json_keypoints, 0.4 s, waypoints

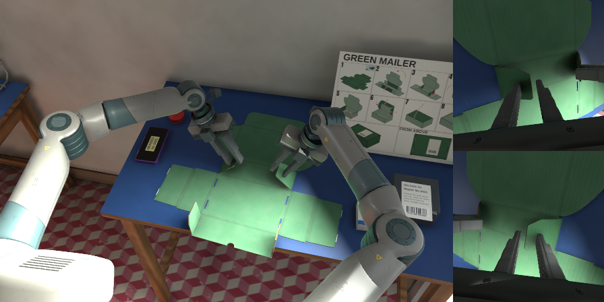R 734 -152 57, -1 43 -90, 0 -90 -43, 29. L 735 -7 56, 0 -43 -90, 0 -90 43, 30. Base. Camera -36 -312 1080, 59 25 -76, 32 -94 -6
{"right": {"points": [735.1, -203.7, 165.3, 734.3, -129.4, 67.9, 734.2, -174.0, 46.5]}, "left": {"points": [735.1, 44.2, 164.1, 734.8, -30.0, 66.6, 734.6, 15.2, 45.1]}, "base": [0.0, 0.0, 0.000]}

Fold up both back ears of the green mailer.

{"right": {"points": [731.7, -194.4, 136.3, 731.4, -116.2, 41.9, 731.4, -160.0, 18.7]}, "left": {"points": [731.8, 35.4, 134.8, 732.4, -43.0, 40.5, 732.4, 1.3, 17.1]}, "base": [0.2, 0.0, 0.000]}
